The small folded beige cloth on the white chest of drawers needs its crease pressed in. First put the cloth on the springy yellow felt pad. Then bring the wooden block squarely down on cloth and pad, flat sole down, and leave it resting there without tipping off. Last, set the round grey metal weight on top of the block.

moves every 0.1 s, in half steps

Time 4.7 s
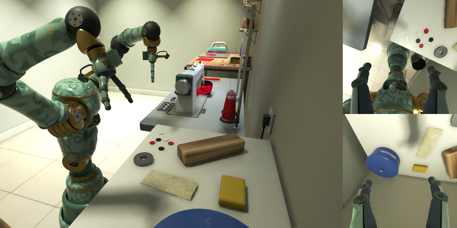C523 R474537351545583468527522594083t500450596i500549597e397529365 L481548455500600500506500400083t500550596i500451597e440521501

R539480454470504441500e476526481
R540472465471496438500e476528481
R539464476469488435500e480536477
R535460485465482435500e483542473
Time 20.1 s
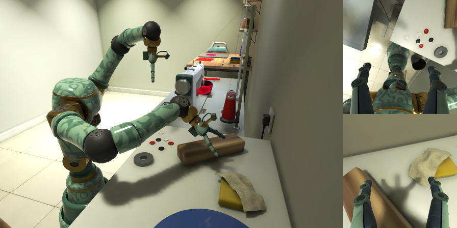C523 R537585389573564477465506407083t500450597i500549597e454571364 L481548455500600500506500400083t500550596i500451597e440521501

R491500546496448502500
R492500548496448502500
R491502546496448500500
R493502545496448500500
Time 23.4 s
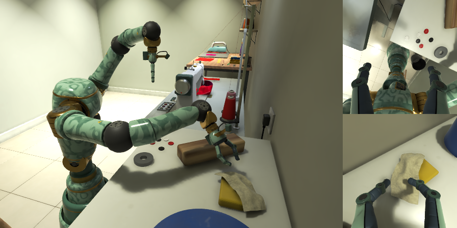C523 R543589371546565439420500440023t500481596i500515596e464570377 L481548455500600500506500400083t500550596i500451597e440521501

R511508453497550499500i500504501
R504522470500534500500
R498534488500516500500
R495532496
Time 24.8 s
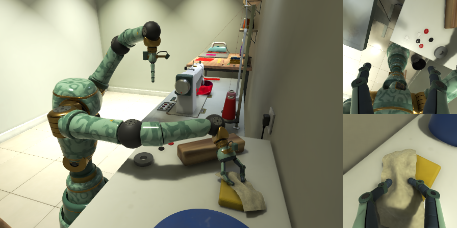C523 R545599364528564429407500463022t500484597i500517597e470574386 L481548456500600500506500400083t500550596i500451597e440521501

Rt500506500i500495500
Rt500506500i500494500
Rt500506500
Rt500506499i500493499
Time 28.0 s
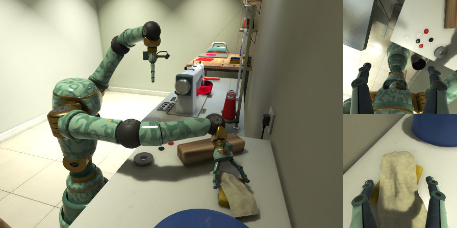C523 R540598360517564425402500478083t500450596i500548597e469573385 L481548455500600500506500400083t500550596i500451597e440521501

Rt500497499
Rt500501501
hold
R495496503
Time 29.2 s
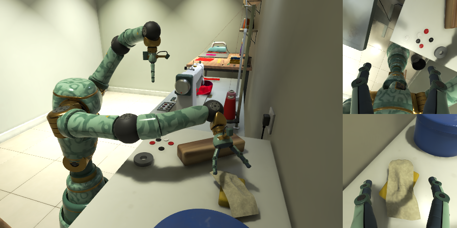C523 R539586363524564427405500469083t500450597i500549596e468568384 L481548456500600500506500400083t500550596i500451597e440521501

R487480548500452500500
R488494554500446500500
R488500554500442500500
R489500556501442502500
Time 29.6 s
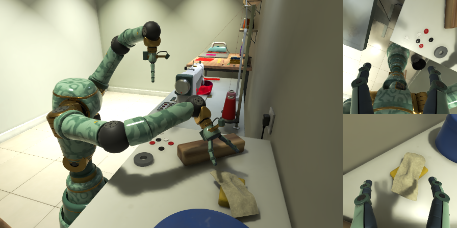C523 R538585374551565443425500434083t500450597i500549596e461569372 L481548455500600500506500400083t500550596i500451597e440521501

R489500556501444502500
R490500553500444500500
R490500553500444500500
R490500553500442500500
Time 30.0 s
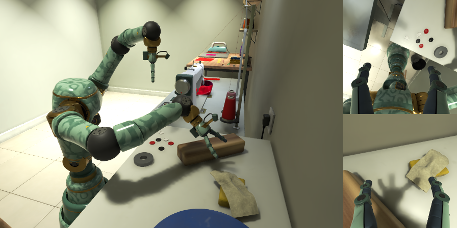C523 R537585386569565468459500409083t500450597i500549596e456570366 L481548455500600500506500400083t500550596i500451597e440521501

R493500554501442502500
R493500554501444502500e489500488
R492500552500444500500
R492500552500444500500
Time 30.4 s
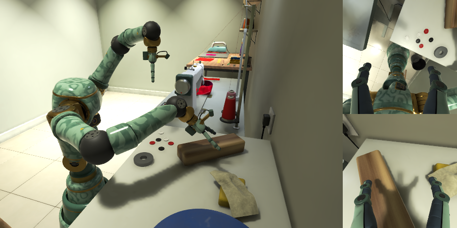C523 R536586398576565500500500400083t500450597i500549596e452571363 L481548456500600500506500400083t500550596i500451597e440521501

R492502552500444500500
R493500549500448500500
R495498537500462500500
R495498525500476500500
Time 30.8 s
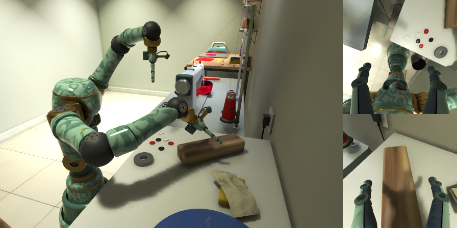C523 R535586407572566524532500405083t500450597i500549596e452572362 L481548455500600500506500400083t500550596i500451597e440521501

R496498514500488500500
hold
hold
R498498501500500500500
hold
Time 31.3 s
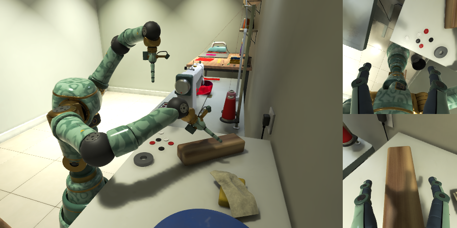C523 R535586408571566527535500406083t500450597i500549596e452572363 L481548455500600500506500400083t500550596i500451597e440521501

R496504502
R496510502
R496520502
R496534502
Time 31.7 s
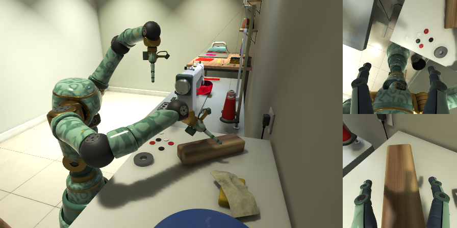C523 R535589408571566527535500406083t500450597i500549596e452573362 L481548455500600500506500400083t500550596i500451597e440521501

R498540501
R498540501
R496532502
R496522502
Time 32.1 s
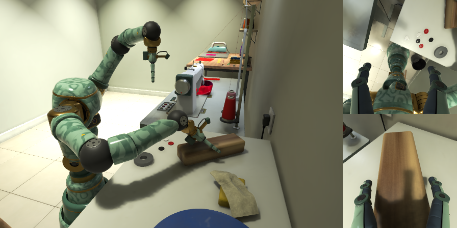C523 R535597408571566527535500406083t500450597i500549596e452577361 L481548455500600500506500400083t500550596i500451597e440521501

R498510501
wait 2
Rt500501500
R497498504i500499501
Rt500508502i500487504
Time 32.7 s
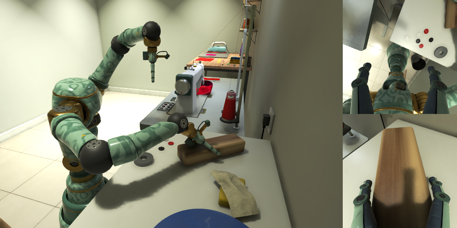C523 R535599408571566527535500406083t500451597i500550596e452577361 L481548455500600500506500400083t500550596i500451597e440521501

Rt500523504i500464503
Rt500537502i500444494
Rt500537498i500445488
R496498502t500534498
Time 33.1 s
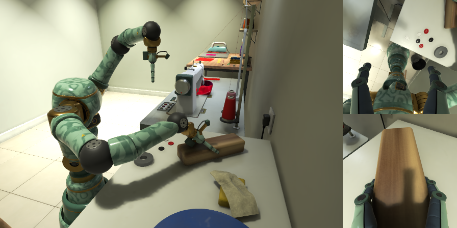C523 R535599408571566527535500406066t500461599i500539599e452577362 L481548456500600500506500400083t500550596i500451597e440521501

R498490501
R498476501
R498456501
R497442495500506500500
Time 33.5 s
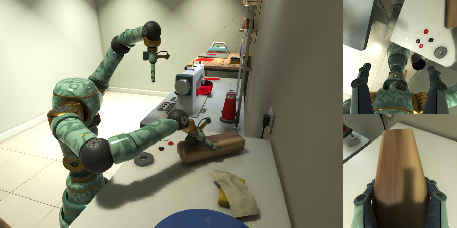C523 R535595407570566526535500406066t500462599i500539598e452576362 L482548455500600500506500400083t500550596i500451597e440521501

R498438480500524500500
R500444466502542499500e505470504
R502454458501550497500
R502464453499554498500
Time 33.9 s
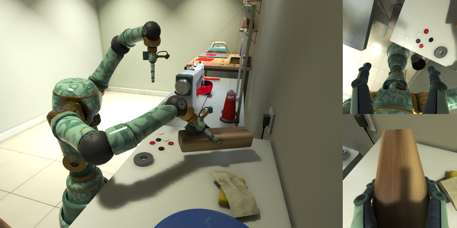C523 R535584400575565508510500401066t500461599i500539598e452570362 L481548455500600500506500400083t500550596i500451597e440521501

R502474453498554501500
R503480455500554500500
R505488454500554500500
R504492452500556500500
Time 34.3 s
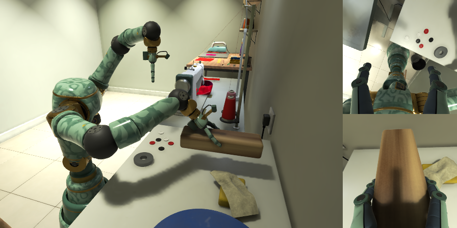C523 R537580389572566478470500405066t500462599i500539598e455568365 L481548455500600500506500400083t500550596i500451597e440521501

R503494455500556500500
R503496455499554498500
R505496454497554499500
R504496452500554500500
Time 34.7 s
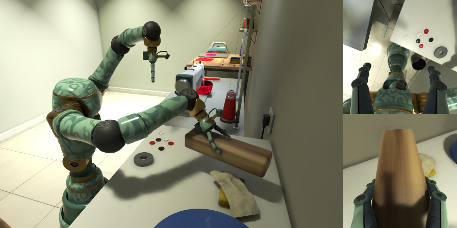C523 R538580378557566450434500425066t500461599i500539598e459566370 L481548455500600500506500400083t500550596i500451597e440521501

R505496454500554500500
R505496454500554500500
R505496454500552500500
R505496459500548500500
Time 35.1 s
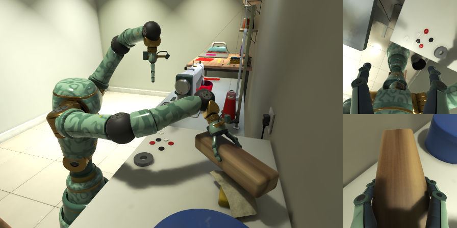C523 R540580367533566433410500456066t500461599i500539598e465565380 L481548455500600500506500400083t500550596i500451597e440521501

R502494470498536501500
R499494482497524499500
R495496491
R493498499500502500500
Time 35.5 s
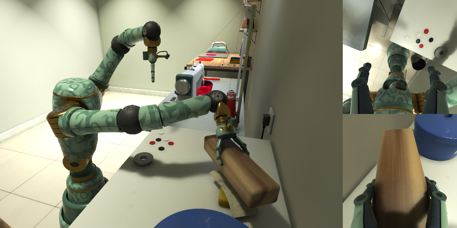C523 R540580362519565427403500475066t500461599i500539598e470564389 L481548456500600500506500400083t500550596i500451597e440521501

hold
hold
R496496505
hold
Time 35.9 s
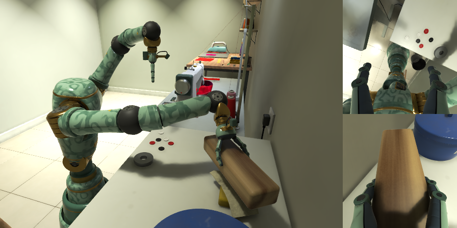C523 R540580362519566427403500475066t500461599i500539598e470564390 L481548455500600500506500400083t500550596i500451597e440521501

R494500501
R493508499
R495522496
R496538493
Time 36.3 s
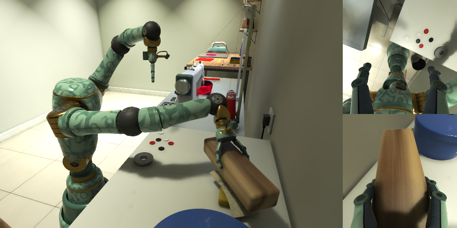C523 R540583361519566427403500474066t500461599i500539598e469566388 L481548455500600500506500400083t500550596i500451597e440521501

R496540493
R495532496
R496522500
R496516500
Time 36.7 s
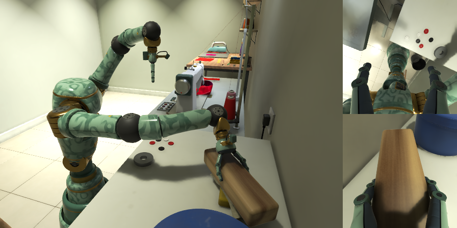C523 R541591359519566427403500474066t500461599i500539598e469570386 L481548455500600500506500400083t500550596i500451597e440521501

R495508503
hold
hold
hold
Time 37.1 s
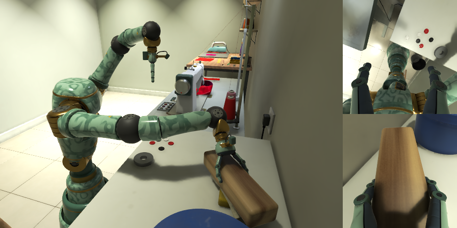C523 R541592360519566427403500474066t500461599i500539598e469570386 L481548456500600500506500400083t500550596i500451597e440521501

Rt500531498i500451489
R496502500t500515501i500475500
Rt500499500i500500501
Rt500498500i500502500
Rt500496500i500503501
Rt500497501
hold
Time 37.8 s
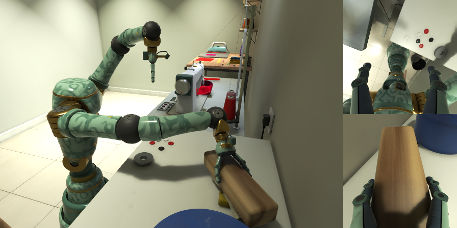C523 R541592359519566427403500474080t500455598i500546598e469570386 L481548456500600500506500400083t500550596i500451597e440521501

hold
Ri500495502
R496496500t500505502i500493503
R496486500t500506502
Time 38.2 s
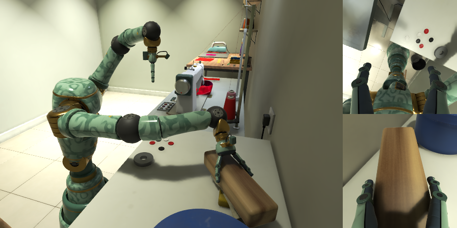C523 R541591360519566427403500474083t500452598i500547598e469570386 L481548456500600500506500400083t500550596i500451597e440521501

R493470504t500507502i500492503
R490452507i500492503
R477452520t500501500i500496501
R454468532499498498500t500495498i500504498
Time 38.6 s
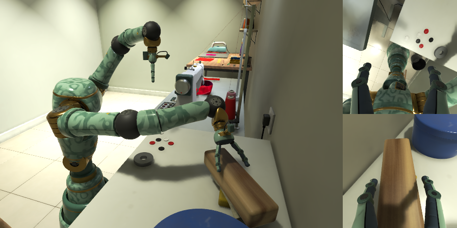C523 R538583362519566427403500474071t500458599i500540600e468566386 L481548456500600500506500400083t500550596i500451597e440521501

R429482541499496498500t500493498i500507497
R413490549500494500500t500494498i500508497e454488432
R403496557500492500500i500506498e452478442
R398498560500492500500e458472457
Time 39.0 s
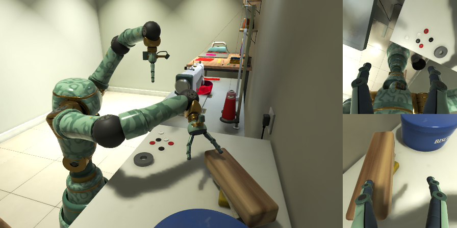C523 R520582372523565428405501470083t500451597i500548597e458563370 L481548455500600500506500400083t500550596i500451597e440521501

R401500561500494500500t500499499i500502499e463468470
R403502560498494501500e466452484
R402506558498492501500e467444493
R402512558500494500500e472450499
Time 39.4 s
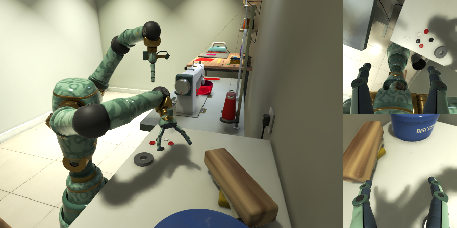C523 R499583385527565429406500465083t500450596i500549597e450554365 L481548456500600500506500400083t500550596i500451597e440521501

R405522556500494500500e483460507
R409530554500494500500e495472512
R418532547500494500500e501470522
R434532538e504466528
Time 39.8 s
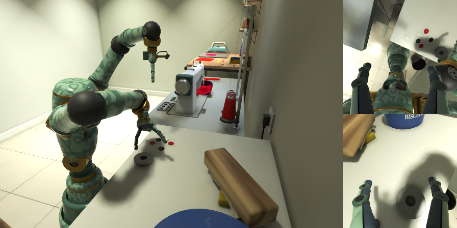C523 R481589395530564429408500461083t500450596i500549597e447546368 L481548455500600500506500400083t500550596i500451597e440521501

R450526529500498500500e506470528
R468518520e509484520
R481508510500498500500
hold
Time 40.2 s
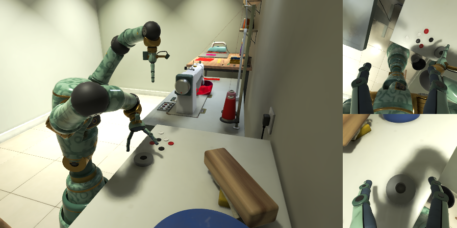C523 R475593398531564430408500460083t500450596i500549597e448542372 L481548456500600500506500400083t500550596i500451597e440521501

hold
R499498503
hold
R497502504t500501500i500499500
R496510502
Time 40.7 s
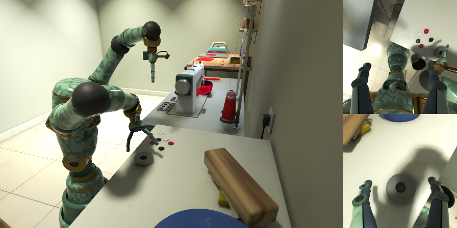C523 R475593399531564430408500460083t500451596i500548597e449542372 L481548456500600500506500400083t500550596i500451597e440521501

R498520501
R498534501
R497540504
R497536504
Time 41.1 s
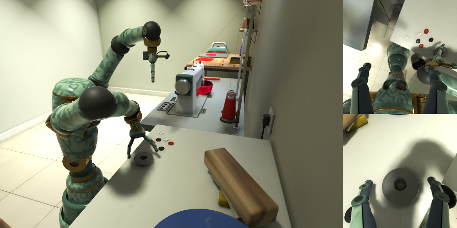C523 R475601399531564430408500460083t500451596i500548597e452545373 L481548456500600500506500400083t500550596i500451597e440521501

R496530502
R498522501
R498514501
hold
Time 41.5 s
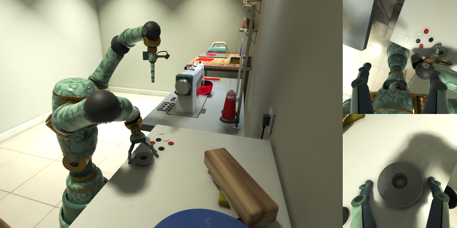C523 R475605399531564430408500460083t500451596i500548597e455548374 L481548456500600500506500400083t500550596i500451597e440521501

hold
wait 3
R500498500
hold
hold
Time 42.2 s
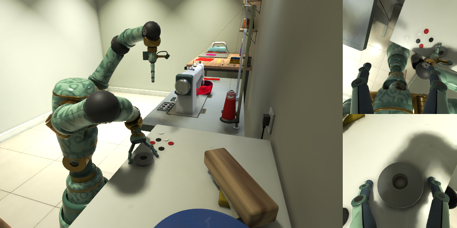C523 R476605399531564430408500460083t500451596i500548597e455548374 L481548456500600500506500400083t500550596i500451597e440521501

hold
Rt500508500i500489500
Rt500512500i500488500
Rt500511500i500489500
Rt500509500i500490500
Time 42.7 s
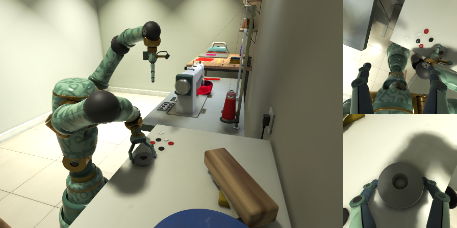C523 R476605399531564430408500460062t500463597i500536597e455548374 L481548456500600500506500400083t500550596i500451597e440521501

Rt500506500i500489500
Rt500505500i500489500
Rt500502501i500494500
Rt500514500i500474495
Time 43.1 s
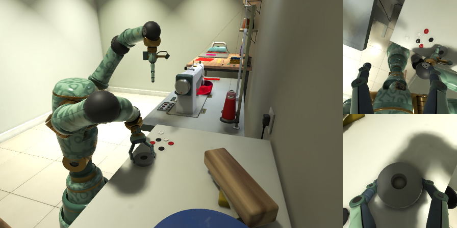C523 R476605399531564430408500460056t500465597i500532597e455548374 L481548456500600500506500400083t500550596i500451597e440521501

Rt500529495i500458484
Rt500534491i500454478
R499496503t500535490i500455476
R497486504t500538487i500454475
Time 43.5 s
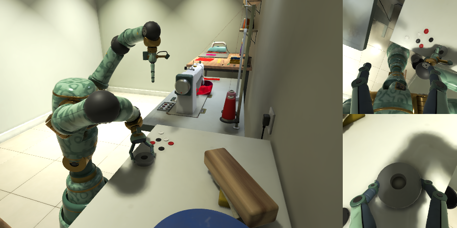C523 R476605399531564430408500460053t500466597i500530597e455548374 L481548455500600500506500400083t500550596i500451597e440521501

R496468502
R496448502i500454474
R509432495e468470488
R530422484e463474482
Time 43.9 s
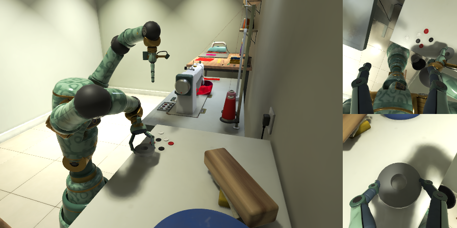C523 R477594398531564430408500460052t500467597i500530597e450544372 L481548456500600500506500400083t500550596i500451597e440521501

R550426471t500536488i500453474e465488478
R570436457e476500481
R584450450e489504488
R589464447e503506496
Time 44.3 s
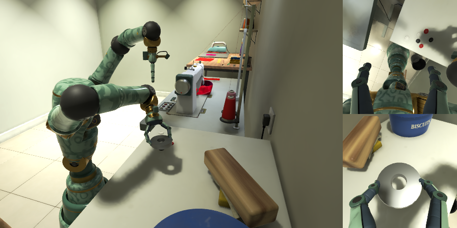C523 R493582388531565430408500460052t500467596i500530597e444543367 L481548455500600500506500400083t500550596i500451597e440521501

R593476445e515508506
R595488444
R595494444
R597496445e541526521
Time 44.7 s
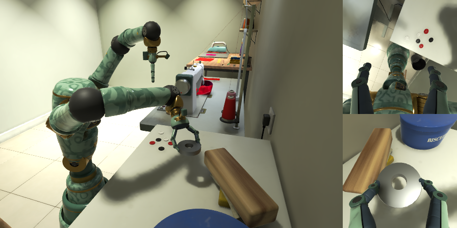C523 R514579375531565430408500460052t500467596i500530597e448545369 L481548455500600500506500400083t500550596i500451597e440521501

R596498446e547536524
R594500447e552540533
R585500451
R569500460
